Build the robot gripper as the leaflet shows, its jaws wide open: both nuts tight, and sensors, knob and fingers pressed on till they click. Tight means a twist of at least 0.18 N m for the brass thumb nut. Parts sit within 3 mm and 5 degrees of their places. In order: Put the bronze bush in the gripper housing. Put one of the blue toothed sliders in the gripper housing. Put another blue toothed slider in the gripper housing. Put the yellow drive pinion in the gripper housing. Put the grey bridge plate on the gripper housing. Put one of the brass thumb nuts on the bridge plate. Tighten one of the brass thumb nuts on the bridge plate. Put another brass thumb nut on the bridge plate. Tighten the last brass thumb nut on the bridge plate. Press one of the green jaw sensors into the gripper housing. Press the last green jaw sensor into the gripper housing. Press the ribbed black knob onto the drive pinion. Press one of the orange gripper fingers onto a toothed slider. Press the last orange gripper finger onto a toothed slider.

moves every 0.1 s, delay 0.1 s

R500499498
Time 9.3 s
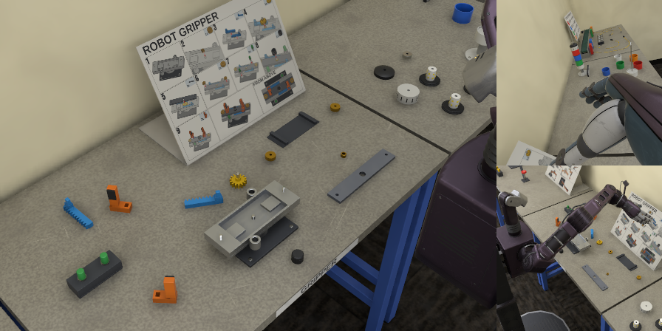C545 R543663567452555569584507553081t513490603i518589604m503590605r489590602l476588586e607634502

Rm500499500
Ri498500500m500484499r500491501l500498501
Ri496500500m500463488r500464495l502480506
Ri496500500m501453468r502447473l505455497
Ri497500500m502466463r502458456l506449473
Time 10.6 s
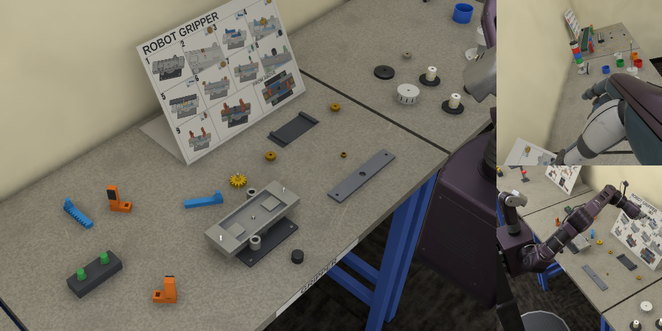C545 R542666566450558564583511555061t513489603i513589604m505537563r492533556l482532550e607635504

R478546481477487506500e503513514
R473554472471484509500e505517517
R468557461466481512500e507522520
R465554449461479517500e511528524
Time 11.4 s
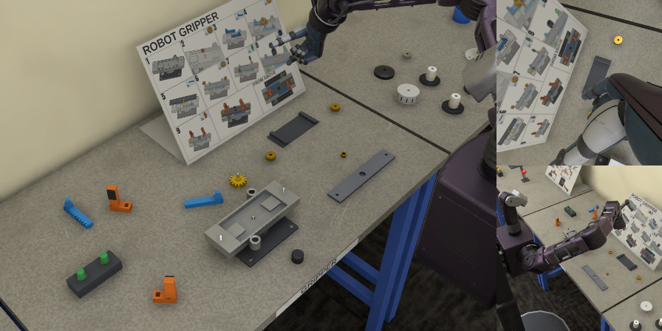C545 R518699534414547481536583542061t513489603i513589604m505537563r492534555l482532550e612651517

R482472461454497542500e527547522
R492462479452506542500e531548518
R503461496449514537500e532548514
R514468508444520530500e534551510
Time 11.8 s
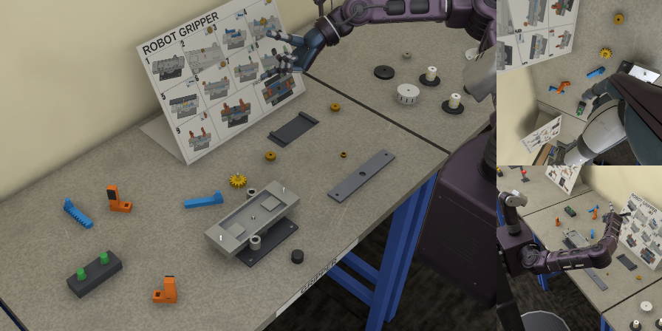C545 R512686520406480473484597484061t513489603i513589604m505537563r492534555l482532550e621667525

R522482515440523521500e534551506
R530497521437524513500e536546500
R535512524438524506500
R540527523441524499500
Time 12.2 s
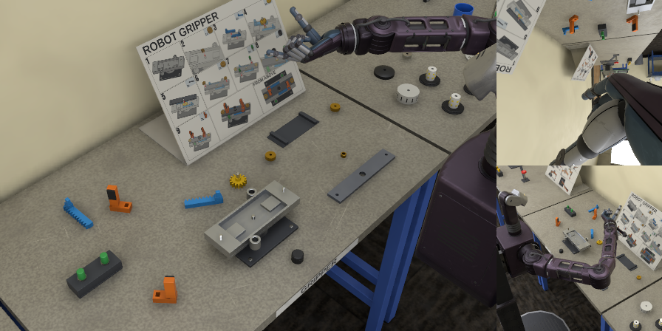C545 R521680529415457531449552432061t513489603i513589604m505537563r492534555l482532550e634684528

R542537517446522494500e538530489
R543544507452520489500e536525487
R543549497456517485500e534518486
R542548488461514483500e532509486
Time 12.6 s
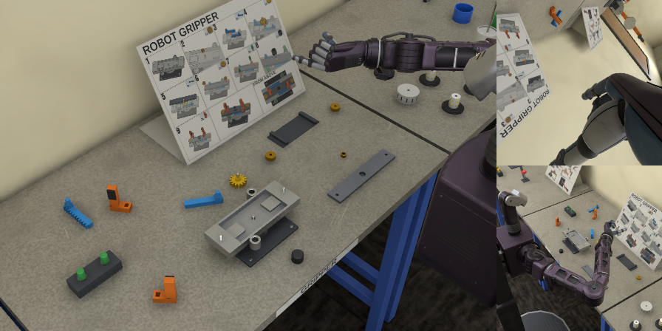C545 R538696536429503571429507429061t513489603i513589604m505537563r492534555l482532550e649696524

R541546481466511482500e528502487
R538541477472509481500e524500488
R535535475477507482500e520499489
R530528476481505483500e516498491
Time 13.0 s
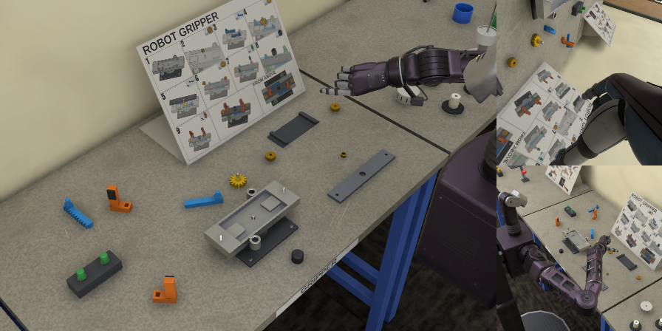C545 R556717528449553568419497442061t513489603i513589604m505537563r492534555l482532550e662698518

R524522479485503486500
R518515483489502490500
R511509489493501494500
R505504495497501497500
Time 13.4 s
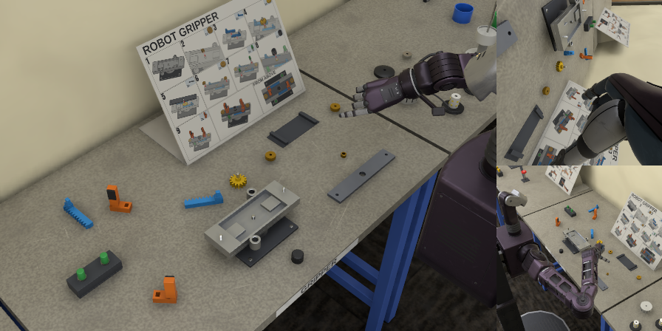C545 R564724521459569560417499444061t513489603i513589604m505537563r492534555l482532550e665697516

R500501498
hold
hold
hold
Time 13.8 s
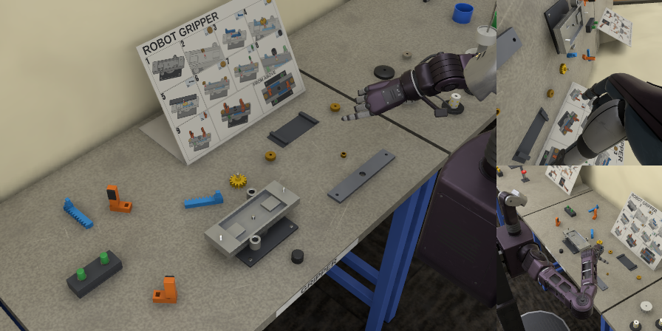C545 R565724521461571559417500445061t513489603i513589604m505537563r492534555l482532550e666697515

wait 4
R499508499t500509501i500492501
R498518499t500512501i500489501
R498530499t500514501i500485501
R498537500t500512500i500487500
R498540500t500512500i500487500
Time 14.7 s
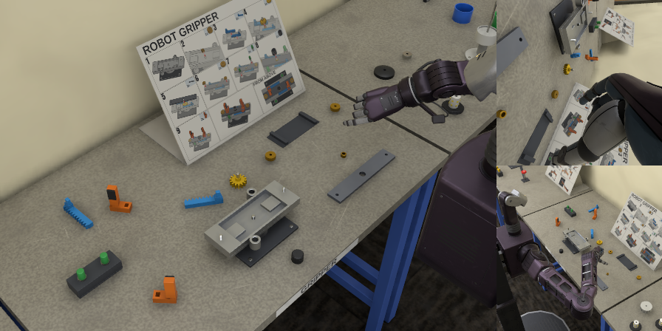C545 R564731521461571559417500445043t513501605i513577605m505537563r492534555l482532550e666699515

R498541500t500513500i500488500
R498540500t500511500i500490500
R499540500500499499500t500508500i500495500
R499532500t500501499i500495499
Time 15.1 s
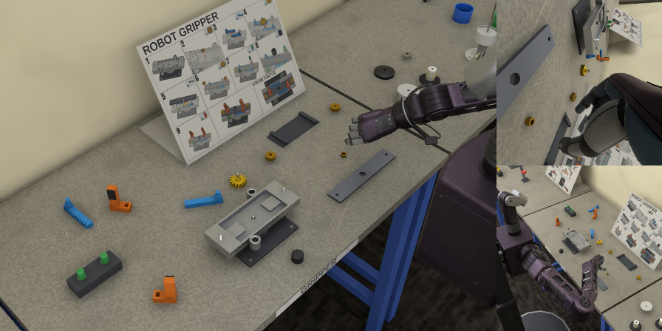C545 R564748521461571559417500445018t513517605i513560605m505536562r492534555l482532550e664706515

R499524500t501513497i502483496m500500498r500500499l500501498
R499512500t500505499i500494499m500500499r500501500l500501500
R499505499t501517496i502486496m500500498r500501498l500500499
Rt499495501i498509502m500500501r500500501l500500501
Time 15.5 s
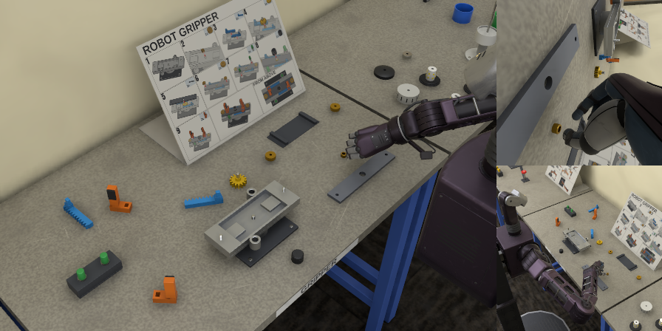C545 R564757521461571558417500444004t513526603i514549603m505536561r492534555l482533549e663709514

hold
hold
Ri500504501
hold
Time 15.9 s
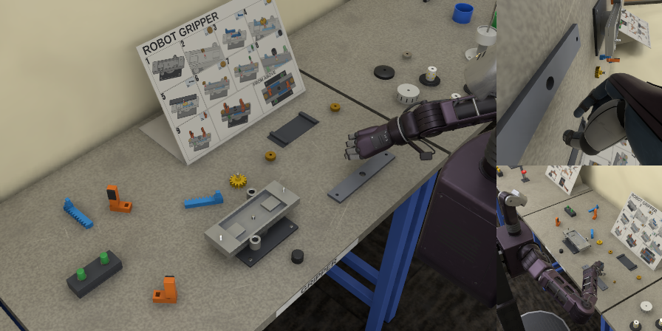C545 R564757521461571559417500444013t512522604i512557605m505536562r492534556l482533550e663709514

hold
R500492500
R500483500
R499470499
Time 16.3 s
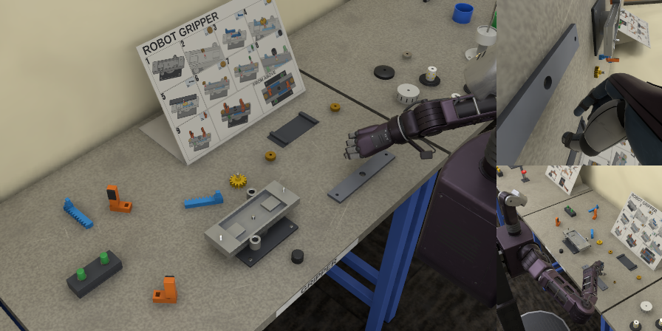C545 R564755522461571559417500444014t512521604i513558606m505536562r492534556l482533550e664709514

R501463500
R509463508
R519471518
R527484526
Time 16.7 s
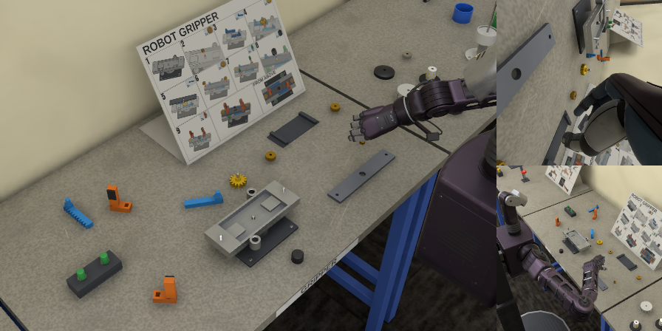C545 R566742523461571559417500444014t512521604i513558606m505536562r492534556l482533550e666702515

R529497529
R522514523
R510528513501501500500
R501535505
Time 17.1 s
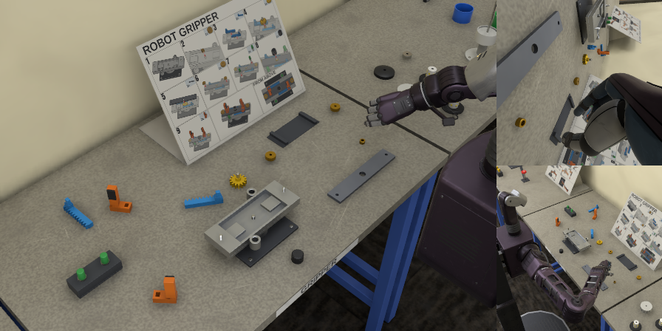C545 R576744534461571559417500444014t512521604i513558606m505536562r492534556l482533550e673693510

R498535502
R499528501500500500500
R499521499
R499511499
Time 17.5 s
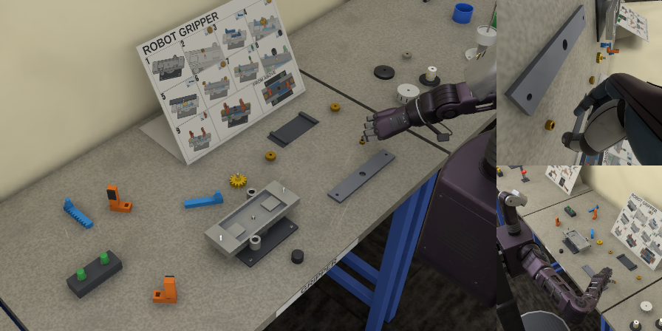C545 R576756535461570559417500445014t512521604i513558606m505536562r492534556l482533550e671698511

hold
hold
hold
R497504503
R495509506
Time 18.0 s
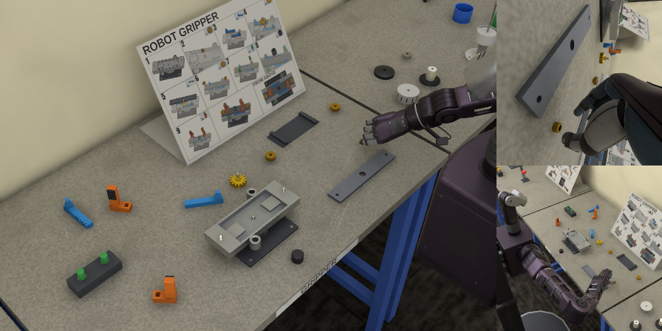C545 R575757535461570559417500445014t512521604i513558606m505536562r492534556l482533550e671699511

R493512508
R494512507
R495510506
R496508503
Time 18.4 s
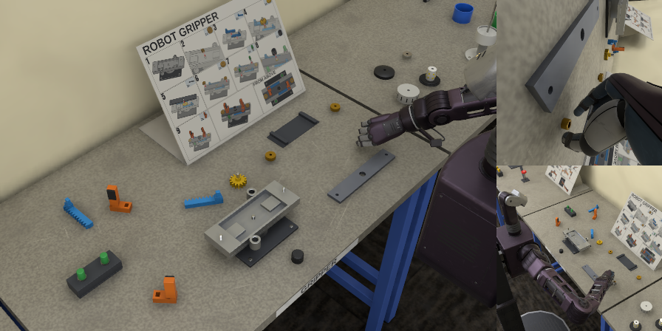C545 R573762538461570559417500445014t512521604i513558606m505536562r492534556l482533550e668702513

hold
R499502500
hold
hold
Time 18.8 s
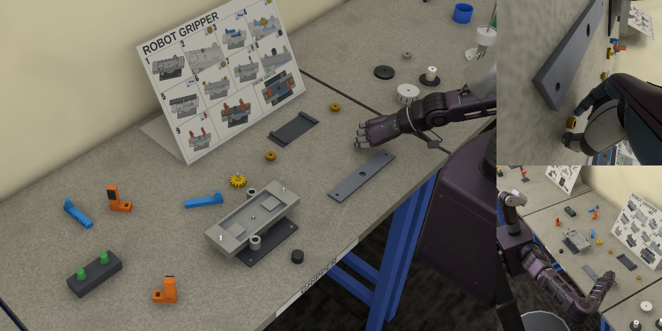C545 R573763539461570559417500445014t512521604i513558606m505536562r492534556l482533550e667704513

Rt500504501i500494500
hold
R500500500t500505500i500493499
Rt501506500i501493500
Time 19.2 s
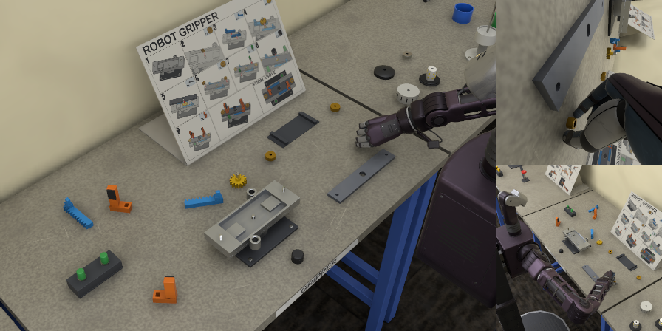C545 R573763539461570559417500445009t512524605i512554606m505536562r492534556l482533550e667704513

Rt501506500i501494500
Rt500505500i501494500
Rt500502499i501495499
Rt501506498i502491497m500500499r500500498l500500499
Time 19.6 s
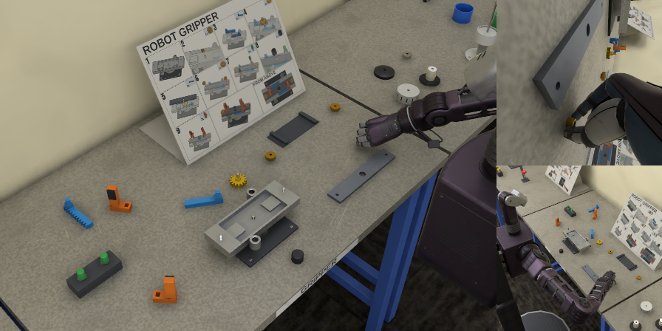C545 R573763539461570559417500445003t512528605i513551607m505536562r492534556l482533550e667704513

Rm500500497l500500498
Rt501508498i501491497r500500497l501500498
Rm500500497l501500498
Rm500500497r500500498l501500498
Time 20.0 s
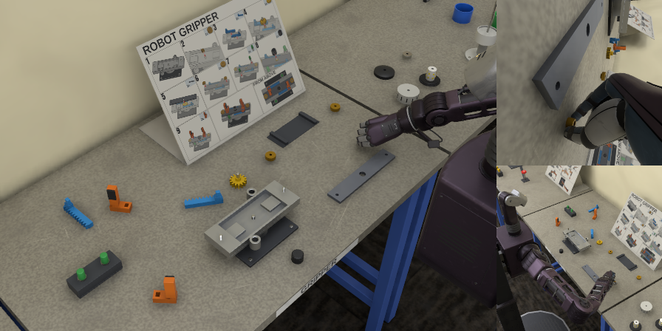C545 R573763539461570559417500445003t513528605i513549606m505537559r492534553l482533548e667704513

Ri501492498r500500498l500500498
Rm500500498
Rr500501498l500501499
Rl500501499
hold
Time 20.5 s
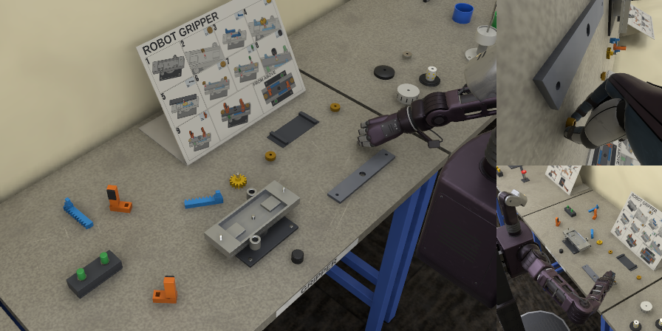C545 R573763539461570559417500445003t513528605i513549606m505537556r492534550l482534546e667704513

hold
R499494499
R499486499
R499473499t501507498i501493498
R498463498
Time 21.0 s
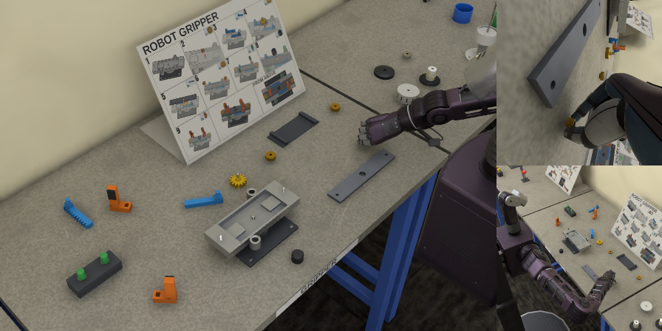C545 R573761539461570559417500445003t513528605i513549606m505537556r492535550l482534545e668703513

R495454494500498500500r500500501
R489452488499496500500m500500501l500500501
R478464476499491500500
R468480466500487500500
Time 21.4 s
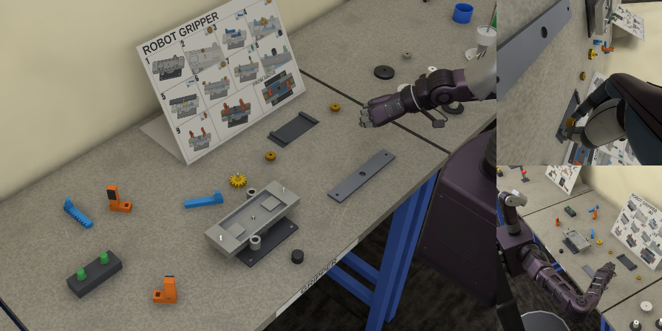C545 R570743536459571558419500442003t513528605i513549606m505537557r492534551l482534546e669697513

R461493460500485500500
R460498459500485500500
R460500458500485500500
R460500457500484500500
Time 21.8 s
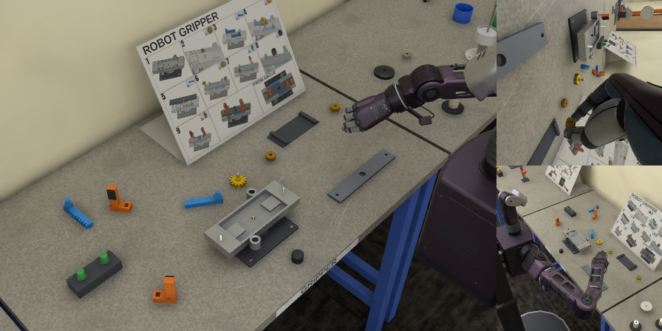C545 R556740521449571549431500427003t513528605i513549606m505537557r492534551l482534546e657706519

R460500457500484500500e456519513
R461500458500485500500e454516511
R461499459500485501500
R461499458500484500500
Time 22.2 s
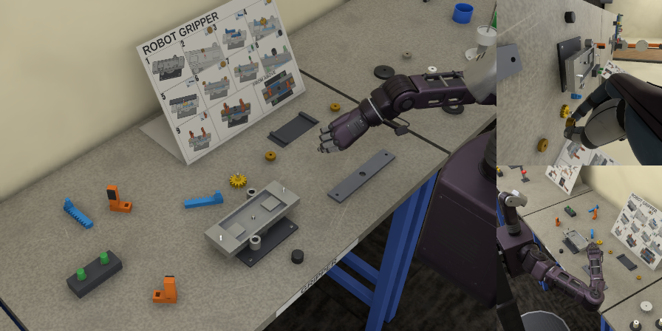C545 R540740504440571537448501415003t513528605i513549606m505537557r492534551l482534546e638713523

R460500458500484500500
R460500458500484500500
R461500458500485500500
R461499458500485501500
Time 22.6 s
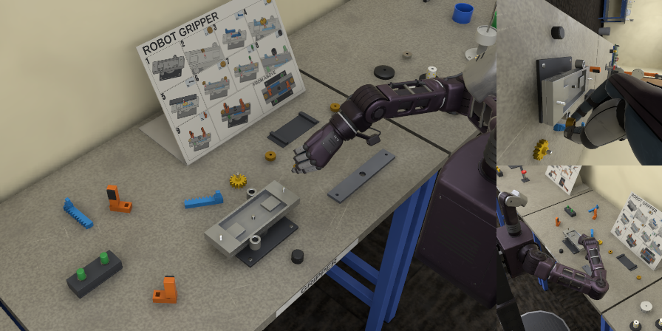C545 R524740488433571523467500405003t513528605i513549606m505537557r492534551l482534546e617717523

R461499458500485500500
R463501460500485500500
R470511468500488500500
R480520478500492501500
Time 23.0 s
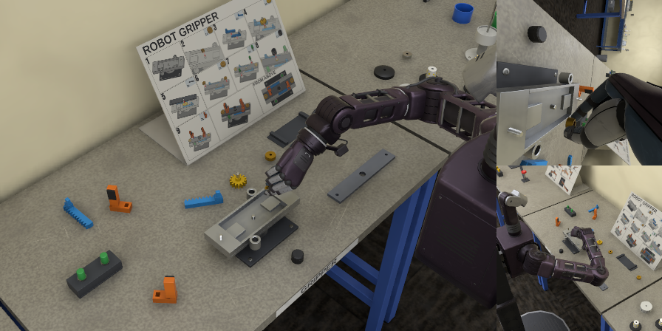C545 R511740474430571511485500401003t513528605i513549606m505537557r492534551l482534546e602719520

R491524489
R497521495
R500513499500500500500
hold
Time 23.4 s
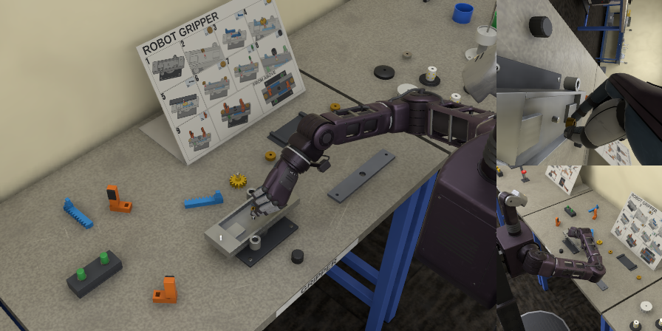C545 R505749468429571506492500400003t513528605i513549606m505537557r492534551l482534546e596724515

hold
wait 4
R500499498
hold
hold
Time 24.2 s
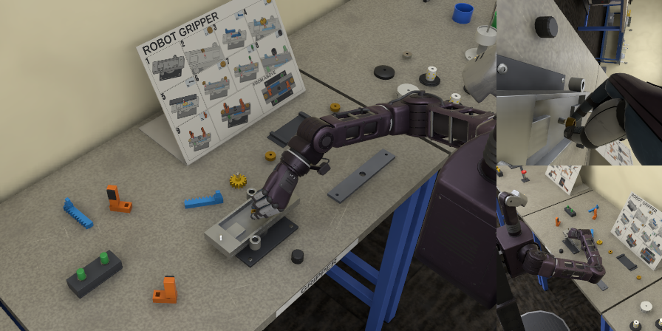C545 R506749468429571506492500400003t513528605i513549606m505537557r492534551l482534546e596724515

R500500499
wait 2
R499501499499500500500
R498502498
R498503498499500499500
hold
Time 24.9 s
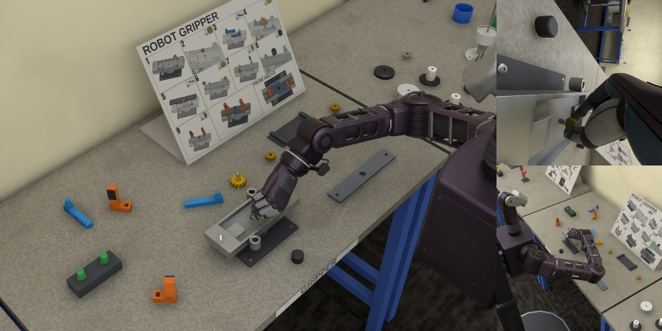C545 R505750468429571505492499400003t513528605i513549606m505537557r492534551l482534546e596724515

R500503499
R500505499
R500506499
R500505499
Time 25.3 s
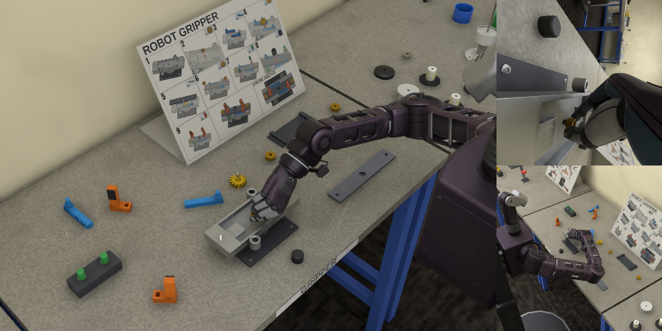C545 R505752468430571505492499400003t513528605i513549606m505537557r492534551l482534546e596725515

hold
hold
hold
Rt500505499i501495499
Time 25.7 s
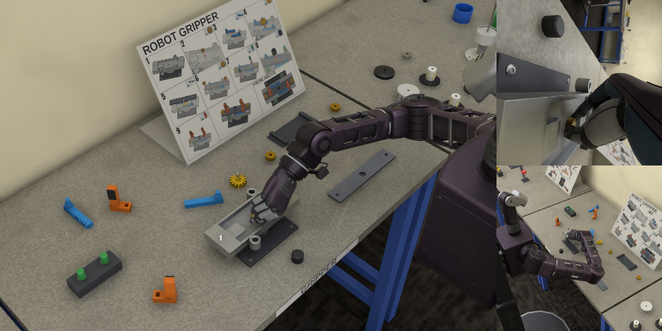C545 R505752468430571505492499400003t513528605i513549606m505537557r492534551l482534546e596725514

Rt500502500i500498500
Rt500499500i500501500
Rt500497500i499503500
Rt500495499i499505499
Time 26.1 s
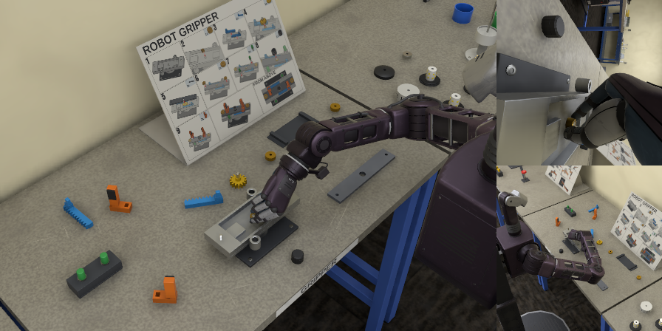C545 R505752468430571505492499400005t512527605i513550607m505537557r492534551l482534546e596725514

Rt500492500i499509499m500500502r500500502l500500501
Rt500496500i500506499m500499503r500499502
Rt500499500m500499503r500499503l500500501
Rm500500502r500500502l500500501
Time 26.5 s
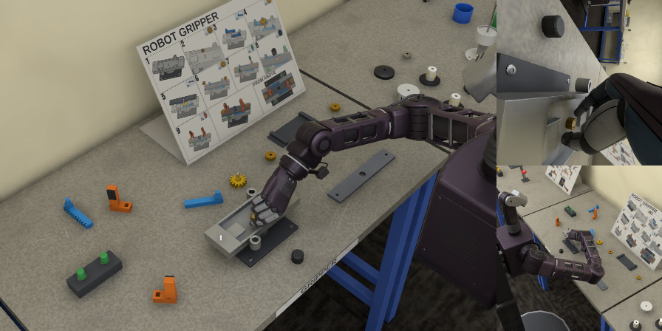C545 R505752468430571505492499400014t512521605i513558605m505536560r492534553l482534547e596725514

Ri500499500m500500502r500500502l501499503
hold
Rr500500501
R500498499m500501501
R500493499
R500487499
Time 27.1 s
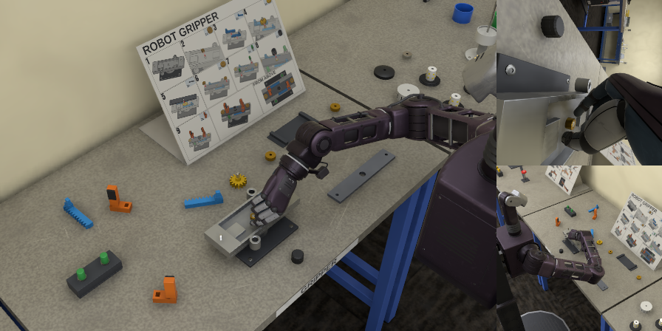C545 R505752468430571505492499400013t512521605i513557605m505536562r492534555l482533550e596725514

R500479498
R500474499
R500475499
R499480499e497487505
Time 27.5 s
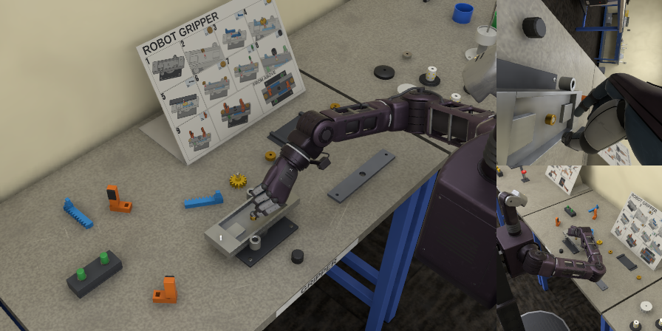C545 R505744468430571505492499400013t512521605i513557605m505537563r492534555l482533550e595722516

hold
R500496498
R500499499
R500499499
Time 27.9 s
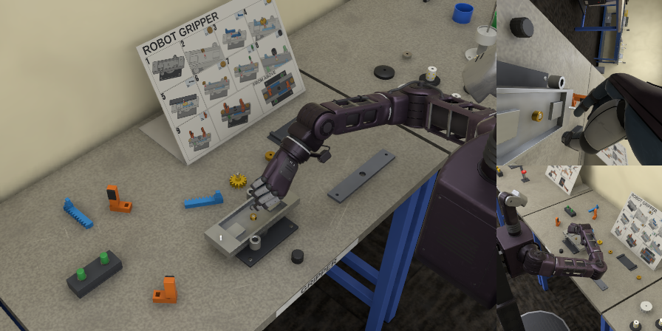C545 R505740468430571505492499400013t512521605i513557605m505537563r492534555l482533550e594719517

hold
B499502498
B498510494
B495521487
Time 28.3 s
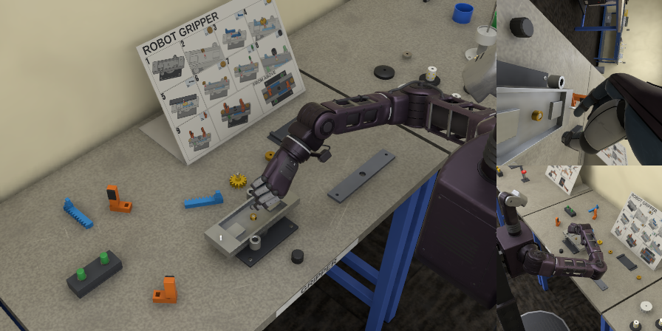C545 R505740468430571505492499400013t512521605i513557605m505537563r492534555l482533550e594718517

B492533480
B490543474
B489551469
B487558464
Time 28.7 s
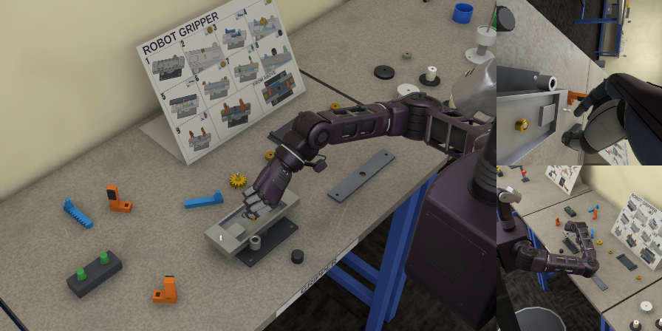C545 R501740461430571509486499401013t512521605i513557605m505537563r492534555l482533550e592718507

B486563461
B486566459
B486568458
B486567458
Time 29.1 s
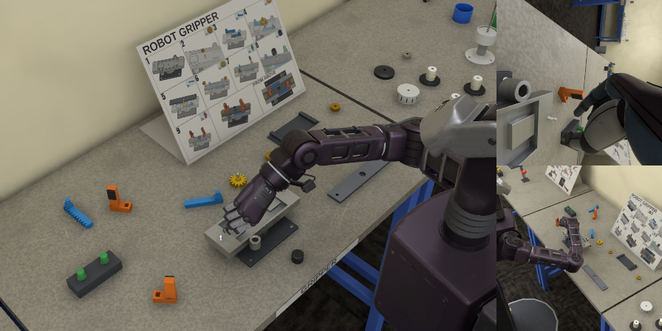C545 R491740451432571517474499403013t512521605i513557605m505537563r492534555l482533550e588718486

B486565460
B487560463
B488553467
B490544472
